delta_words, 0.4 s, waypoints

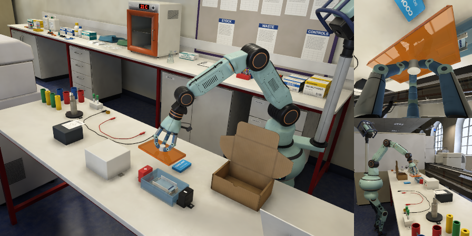R -31 657 1139, -34 94 -10, -19 -17 -97, 22, tips 0 -18 145, 19 10 146, -15 8 146. Base. Camera 1697, 2 41 91, 100 -5 0

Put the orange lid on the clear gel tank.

R right 16 down 16 near 111 ccw 1 close 15t500518490i472486483m526487483 B500500500
